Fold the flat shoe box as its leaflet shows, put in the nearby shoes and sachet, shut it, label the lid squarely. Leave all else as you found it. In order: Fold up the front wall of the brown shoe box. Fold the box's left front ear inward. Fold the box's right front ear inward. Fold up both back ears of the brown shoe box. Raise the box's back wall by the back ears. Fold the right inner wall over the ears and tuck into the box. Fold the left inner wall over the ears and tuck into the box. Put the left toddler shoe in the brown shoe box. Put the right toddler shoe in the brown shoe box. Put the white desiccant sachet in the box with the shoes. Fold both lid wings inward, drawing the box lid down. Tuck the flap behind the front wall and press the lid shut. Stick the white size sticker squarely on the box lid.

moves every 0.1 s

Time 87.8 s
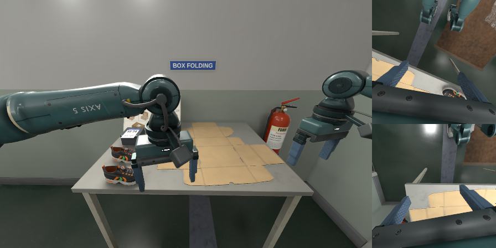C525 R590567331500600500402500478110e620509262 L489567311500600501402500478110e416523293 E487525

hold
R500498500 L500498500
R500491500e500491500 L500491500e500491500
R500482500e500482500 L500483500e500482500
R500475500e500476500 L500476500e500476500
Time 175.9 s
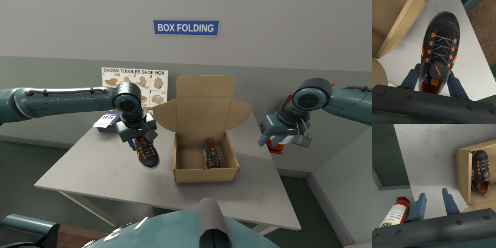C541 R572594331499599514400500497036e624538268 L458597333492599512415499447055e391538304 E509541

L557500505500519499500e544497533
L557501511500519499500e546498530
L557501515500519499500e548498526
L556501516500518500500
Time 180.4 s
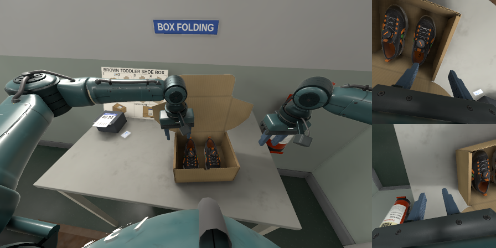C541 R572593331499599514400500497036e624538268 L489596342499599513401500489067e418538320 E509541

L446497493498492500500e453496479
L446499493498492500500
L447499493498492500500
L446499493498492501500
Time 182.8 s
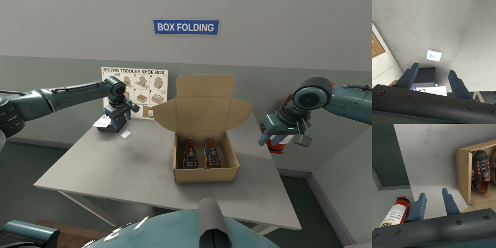C541 R572593331499599514400500497036e624538268 L419609379478597513450500413067e394544307 E509541

L494515504500500500460
L488530507500500500461
L486538508
L488537507
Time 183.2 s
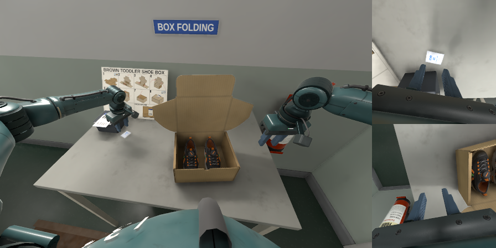C541 R572593331499599514400500497036e624538268 L414621381478597512450500413033e396549308 E509541

L493530505
L497524502e507507505
L500516500e505504504
L500510500
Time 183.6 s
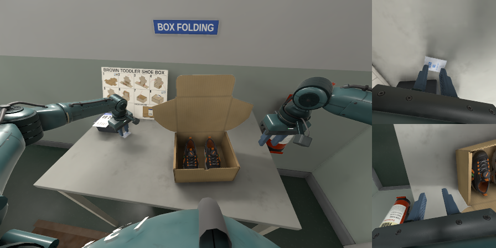C541 R572593331499599514400500497036e624538268 L413630382478597512450500413025e399553309 E509541

L500507500
L500506500
L500504500
hold
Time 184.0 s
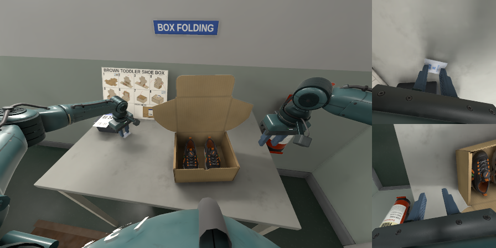C541 R572593331499599514400500497036e624538268 L413632383478597513450500413025e399554310 E509541

hold
L500504500500500500497
hold
L500504499500500500497
hold
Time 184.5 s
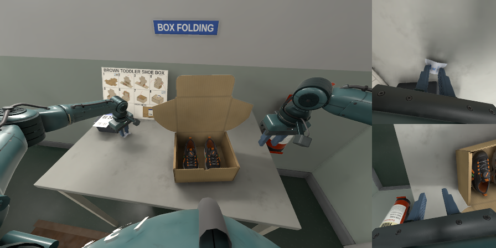C541 R572593331499599514400500497036e624538268 L413632383478597513450500413020e399554310 E509541

L500504499499500500497
hold
L500504500500500500497
hold
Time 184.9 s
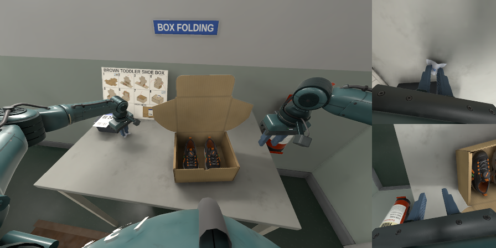C541 R572593331499599514400500497036e624538268 L413632383478597513450500413014e399554310 E509541

L499504499499500500497
hold
L499504499500499500497
hold
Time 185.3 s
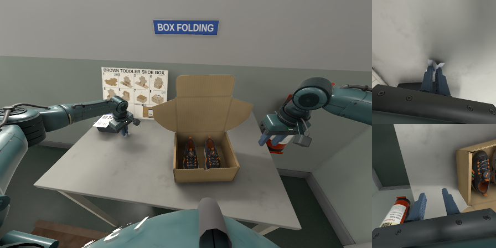C541 R572593331499599514400500497036e624538268 L413632383478597513450500413007e399554310 E509541

L499504499499500500497
hold
hold
hold
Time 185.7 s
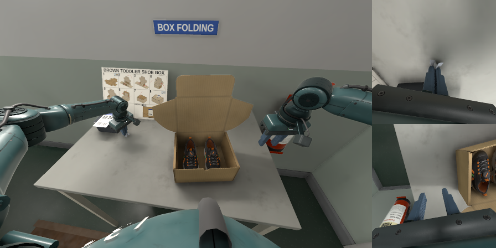C541 R572593331499599514400500497036e624538268 L413632383478597513450500413002e399554310 E509541

hold
hold
hold
hold
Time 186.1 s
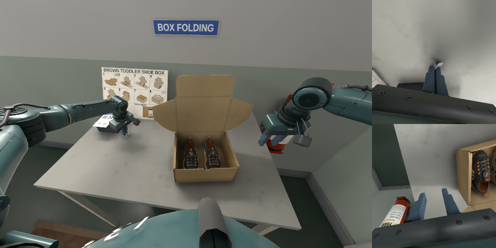C541 R572593331499599514400500497036e624538268 L413632383478597513450500413002e399554310 E509541

hold
hold
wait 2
L500497499
L502484498
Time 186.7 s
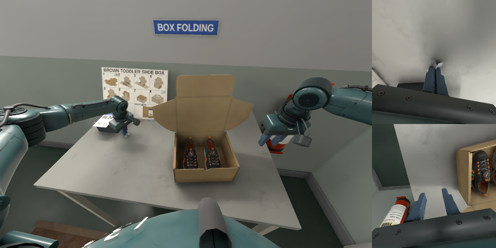C541 R572593331499599514400500497036e624538268 L413632383478597513450500413002e399554310 E509541

L506467497
L509453496
L507458496
L503478498
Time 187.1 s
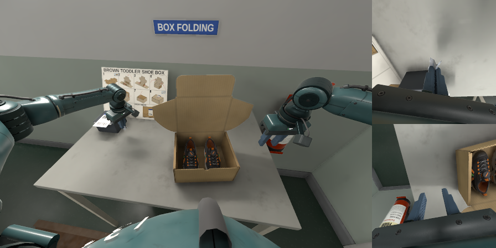C541 R572593331499599514400500497036e624538268 L416616381478597513450500413002e395547308 E509541

hold
L500501500
hold
hold
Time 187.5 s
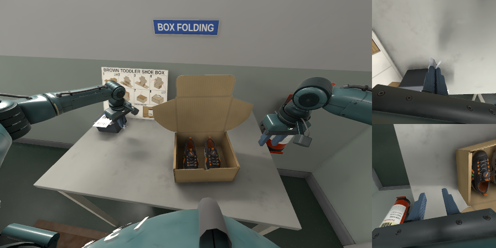C541 R572593331499599514400500497036e624538268 L416614381478597512450499413002e395547308 E509541

hold
hold
hold
hold
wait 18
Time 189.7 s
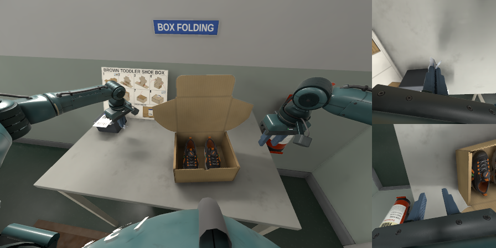C541 R572593331499599514400500497036e624538268 L416614381478597512450499413002e395547308 E509541

L505479497e497488498
L510459491500502499500e492481495
L515456478500508498500e484481486
L517470463498514497500
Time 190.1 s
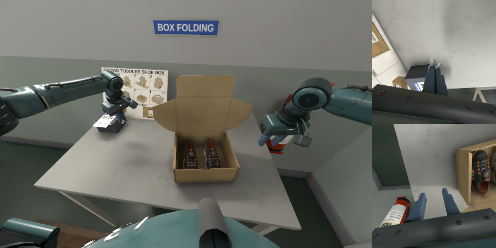C541 R572594331499599514400500497036e624538268 L420602376479597514446500416002e392541305 E509541

L517483453496519496500
L517491448495522495500
L518495445494523495500
L519495446494523495500
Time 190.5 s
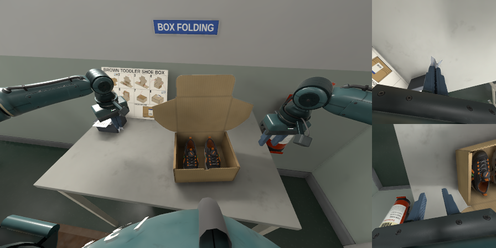C541 R572593331499599514400500497036e624538268 L426597358488598513427500432002e381540294 E509541

L523495447494523496500
L528496452494522497500e492496488
L539498467496518498500
L549499483498514499500
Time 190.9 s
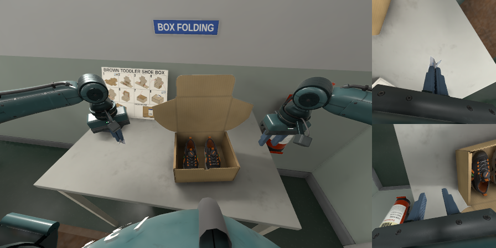C541 R572593331499599514400500497036e624538268 L438595337496600508408500460002e379539290 E509541

L556500495499511499500
L556501502500508500500
L557501504501507500500
L557501504501507500500e543496536
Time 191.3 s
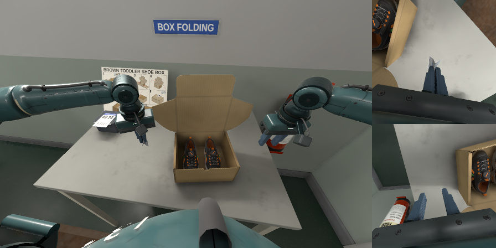C541 R572593331499599514400500497036e624538268 L461595336497600509404499472002e392539305 E509541

L556501505501507500500e545495532
L556500505502507500500e546496528
L556500505502508499500
L555500504501508499500
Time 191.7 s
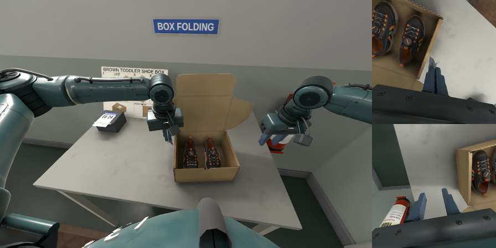C541 R572593331499599514400500497036e624538268 L485594338497599511402499482002e412536318 E509541

L556500504501507500500
L555502505502507500500
L553508505502507500500e549502509
L547518505501506499500
